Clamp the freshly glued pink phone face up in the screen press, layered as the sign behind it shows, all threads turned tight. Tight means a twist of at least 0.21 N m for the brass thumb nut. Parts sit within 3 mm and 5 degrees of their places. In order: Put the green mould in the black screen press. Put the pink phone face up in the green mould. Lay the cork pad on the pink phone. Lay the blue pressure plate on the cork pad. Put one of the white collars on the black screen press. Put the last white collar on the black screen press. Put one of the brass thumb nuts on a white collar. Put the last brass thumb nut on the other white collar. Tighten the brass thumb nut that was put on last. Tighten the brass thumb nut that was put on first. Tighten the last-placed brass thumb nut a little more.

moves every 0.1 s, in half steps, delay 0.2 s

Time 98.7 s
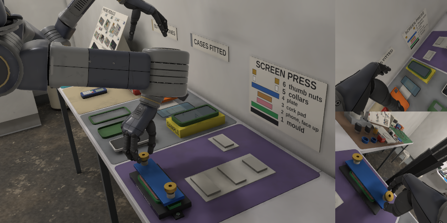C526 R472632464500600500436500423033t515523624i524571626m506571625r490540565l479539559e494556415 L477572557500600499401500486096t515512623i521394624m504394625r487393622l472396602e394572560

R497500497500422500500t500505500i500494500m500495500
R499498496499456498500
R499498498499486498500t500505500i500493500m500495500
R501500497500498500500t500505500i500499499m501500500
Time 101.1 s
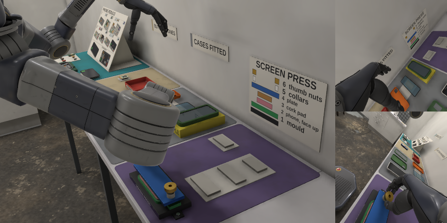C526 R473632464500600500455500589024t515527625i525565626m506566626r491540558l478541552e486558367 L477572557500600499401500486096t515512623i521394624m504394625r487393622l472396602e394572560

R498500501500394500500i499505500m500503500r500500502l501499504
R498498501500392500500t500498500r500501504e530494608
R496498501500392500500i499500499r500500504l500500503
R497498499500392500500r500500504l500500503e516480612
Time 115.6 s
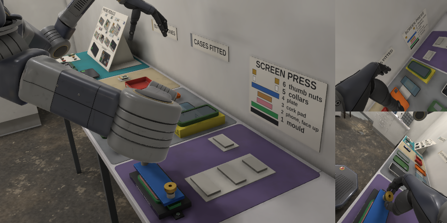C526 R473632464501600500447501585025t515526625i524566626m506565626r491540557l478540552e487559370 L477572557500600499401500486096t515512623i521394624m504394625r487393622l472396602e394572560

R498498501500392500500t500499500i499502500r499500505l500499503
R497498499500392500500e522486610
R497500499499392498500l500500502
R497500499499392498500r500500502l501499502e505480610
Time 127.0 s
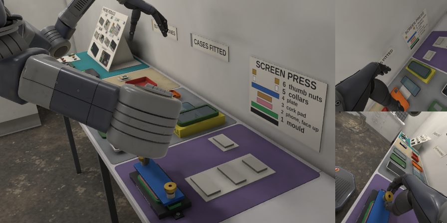C526 R473633464500600500462500593028t515524624i524568626m507567625r490543556l478541551e487556368 L477572557500600499401500486096t515512623i521394624m504394625r487393622l472396602e394572560

Rm500504500r500498506l501498506
hold
R497498499500498500500l500500503
R497484499500488500500r500500502l500500502
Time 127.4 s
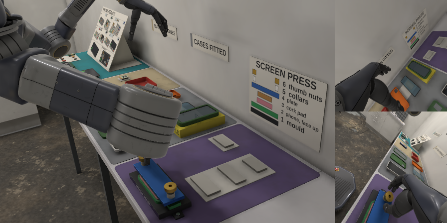C526 R472633464500600500462500593040t515519624i524575626m507574625r490540561l479540556e487556368 L477572557500600499401500486096t515512623i521394624m504394625r487393622l472396602e394572561

R499468498500474500500i500499500r500500502
R503468491500452500500r500500502e507500517
R508478479500432500500r500500502l501500501e510506526
R522488455500418500500e510506526
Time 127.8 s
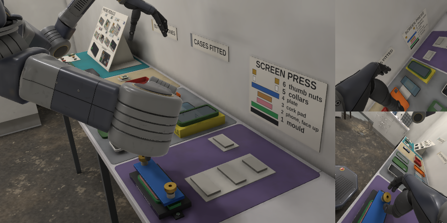C526 R473629463500600500449500586040t515519624i524574626m507574625r490540564l478539559e487556368 L477572557500600499401500486096t515512623i521394624m504394625r487393622l472396602e394572561

R535496430500408500500e512496524
R543498411500406500500e513484521
R549498401500406500500e512478519
R547500402498404501500e513474521
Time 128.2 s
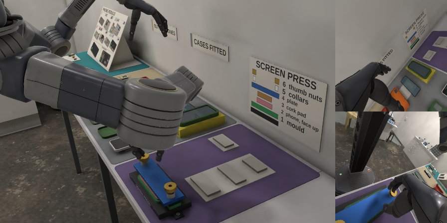C526 R479626452500600500407500538040t515519624i524574626m507574625r490540566l479539559e489556373 L477572557500600499401500486096t515512623i521394624m504394625r487393622l472396602e394572560

R544500407497404499500e514472525
R534500429497404499500e513476529
R523502453499406498500e515474535
R511516476499412496500e515482541
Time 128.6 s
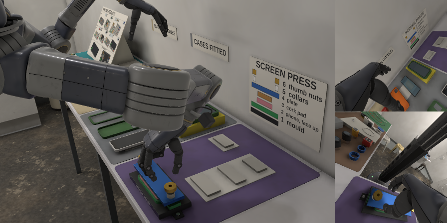C526 R489626432499600501406500467040t515519624i524574626m507574625r490540566l479539559e492550376 L477572557500600499401500486096t515512623i521394624m504394625r487393622l472396602e394572560

R503526491497422497500t500504500i500497500m500496500e513498548
R499524498497440499500i500496499m500498499e509498537
R497516499500458500500i500498500m500497500
R499508498500478500500t500504499i500497499
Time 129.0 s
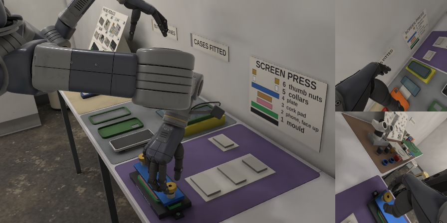C526 R491630427500600500443500418036t515521624i524572626m507572625r490540566l479539559e495547384 L477572557500600499401500486096t515512623i521394624m504394625r487393622l472396602e394572561

R499502498499492498500t500501500i499500500
Ri500501500
Ri500501500
Rt500499500
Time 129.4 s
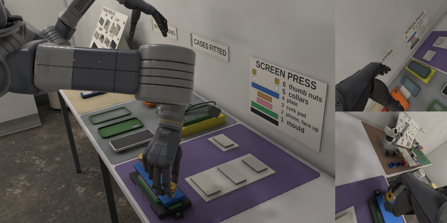C526 R491632427500600500456500410031t515524624i523570625m507571625r490540566l479539559e495547387 L477572557500600499401500486096t515512623i521394624m504394625r487393622l472396602e394572561

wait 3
Rt500505500i500493500m500495500
R497500499500498500500i500491500
Ri500496500m500495500
R497498499500504500500t500499500i500501500m500495500
R500498500500536500500t500503499i500498499m500499499
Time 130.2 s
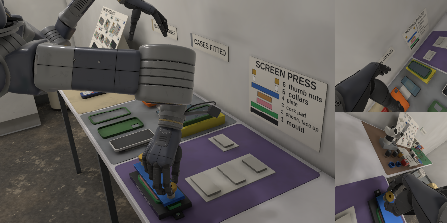C526 R491632427500600500456500410025t515526624i524565625m507567625r490540566l479539559e495547387 L477572557500600499401500486096t515512623i521394624m504394625r487393622l472396602e394572561

R499500498502570499500t500509498i499495499m499497498r500500498l500500498e490520469
R497500499502592499500t500508498r500500497
R497500499500604500500t501506499r500500497l500500497e478526442
R497500499500608500500t501507499m500496499r500500497e473520435
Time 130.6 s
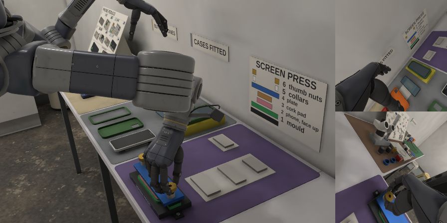C526 R491632427500600500434500425023t515528624i524564625m506566625r490540565l479539559e494549383 L477572557500600499401500486096t515512623i521394624m504394625r487393622l472396602e394572561

R498500501502608499500t501508498i499495499r500500497l501501498
R498500501502608499500r500500497l501501498e453522418
R498500501500606500500t501510497m500495498r500500497l500501498
R498500501500606500500i499494498l500500498e437514419
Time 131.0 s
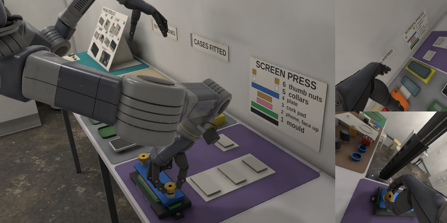C526 R491632427500600500400500497022t515528624i524564625m506565625r490540561l479540556e488554368 L477572557500600499401500486096t515512623i521394624m504394625r487393622l472396602e394572560

R498500501502608499500r500501497l500500498
R498500501502608499500l500501498e424502425
R500498500500606500500l500501498
R500498500499598498500t501511498r499501499
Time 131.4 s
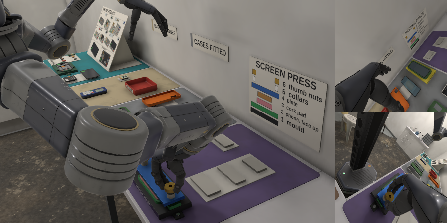C526 R491632427500600500430500571021t515528624i523564625m506565625r490540558l479541553e473557350 L477572557500600499401500486096t515512623i521394624m504394625r487393622l472396602e394572560

R500498500499586498500t501508498i500496499m500496499r500501499e458472465
R500498500502552499500t500503500i500499500m500499500r500500501
R500498500502512499500t500499500i500501500m500501500r500499501l500500501
R500500500500468500500t500498500i499502500m500502500
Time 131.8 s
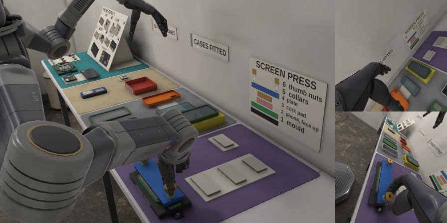C526 R491632427500600499497501600021t515528624i524564625m506565625r490542556l478542551e460553338 L477572557500600499401500486096t515512623i521394624m504394625r487393622l472396602e394572560

R500500500500430500500t500497500i499503500m500503500e539522530
R500500500500406500500
R498498501500396500500e574512563
R496498501500392500500
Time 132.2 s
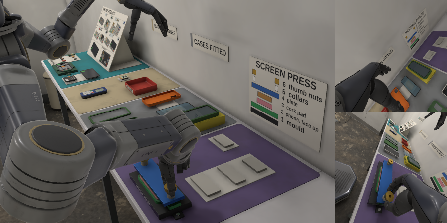C526 R491632427500600500478500597027t515526624i523567625m506568625r490541557l478542552e463555340 L477572557500600499401500486096t515512623i521394624m504394625r487393622l472396602e394572560

R498500501500392500500e581492586
R496500501498392501500i500502500m500501500r500500501
R497498499498392501500t500499500r500499503l501498503e564484591
R497498499500392500500i501502500m500501500r500499506l500499502
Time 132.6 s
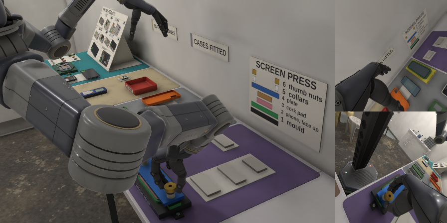C526 R491632427500600501414500551029t515524624i523568625m506569625r490541557l478542552e479556355 L478572557500600499401500486096t515512623i521394624m504394625r487393622l472396602e394572560

R497500499500392500500t500499500m500501500l501498503e543480583
R497500499500394500500l501498503
R500498500499396498500i500501500r500500502e528472569
R498500501499402498500r500500502l500500502
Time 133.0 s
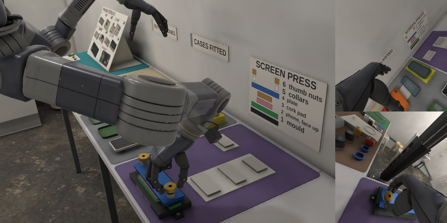C526 R491632427500600500405500470031t515524624i524570625m506570625r490540563l478540555e490553374 L478572557500600499401500486096t515512623i521394624m504394625r487393622l472396602e394572560

R497500499500416500500t500504500i500496500m500496500r500501502l500501503
R497498499500450500500i500495500m500495500e507486529
R497498499500482500500t500504500i500495500m500495500
R497500499500496500500t500504500i500495500m500495500
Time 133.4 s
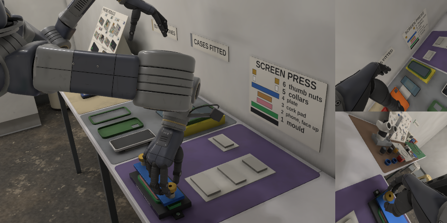C526 R491632427500600500450500414031t515524624i524570625m506570625r490540565l479539558e495548385 L477572557500600499401500486096t515512623i521394624m504394625r487393622l472396602e394572561

R499500498500506500500t500501500i499500500m500499500
R499500498500536500500t500504499i499498499m500498499l500500499
R497500499500572500500t501510497i499495498m500496497r500500497l500500497
R499500498500594500500t503514496i499493498m499493497l501500497e486522456
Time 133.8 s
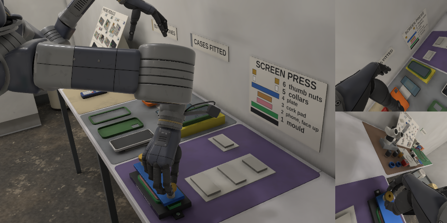C526 R491632427500600500456500410023t515527624i524566626m507565626r490540566l479539560e495547387 L477572557500600499401500486096t515512623i521394624m504394625r487393622l472396602e394572560

R499500498500604500500r500500497
R497498497502606499500i499493498r500500497l501501498e473520433
R497500497502608499500l500500498
R497500497500608500500r500500497l500500498e453522418
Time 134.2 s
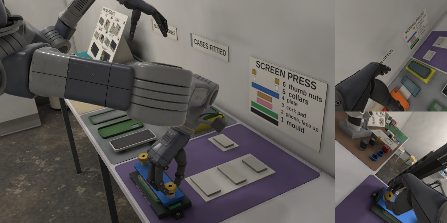C526 R491632427500600499410500457021t514529624i523565625m506565625r490540563l479539557e492552377 L477572557500600499401500486096t515512623i521394624m504394625r487393622l472396602e394572561

R497498499500608500500t502513497r500500497l500500498
R497500499500608500500e436514417
R497500499502608499500r500501497l500501498
R497500499502606499500e422504424
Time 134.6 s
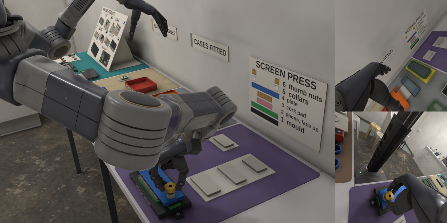C526 R491632427500600499407500537021t514529624i523565625m506564625r490540560l479540554e482556359 L477572557500600499401500486096t515512623i521394624m504394625r487393622l472396602e394572561

R497498499500606500500
R497498499500598500500r499501499l500501499e438482448
R498500501499584498500t502510498i499495499m500496499
R498498501500552500500t501503500i500498500m500499500r500501500
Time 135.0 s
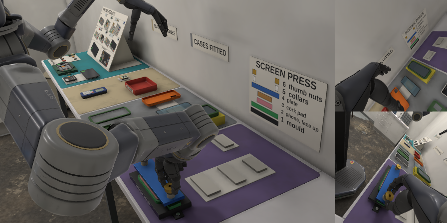C526 R491632427500600500464500593021t514529624i524565625m506564625r490541557l479541552e465557342 L477572557500600499401500486096t515512623i521394624m504394625r487393622l472396602e394572560

R498498501502512499500t500499500i500501500m500501500r501499500l500499501
R498500501500466500500t500498500i500502500m500502500
R498500501500430500500t500497500i500504500m500503500e539520530
R498500501500408500500t500497500i500503500m500504500
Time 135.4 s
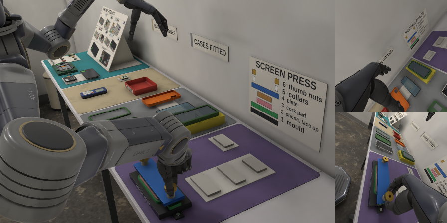C526 R491632427500600500503500600023t514527625i524566625m506565625r490542557l478541552e459553337 L477572557500600499401500486096t515512623i521394624m504394625r487393622l472396602e394572561

R498500501500396500500e574512563
R498498501500392500500t501498500r500499502l501500502
R498498501500392500500m500501500r499501505e578494582
R496498501500392500500i500501500r499500505l501499505
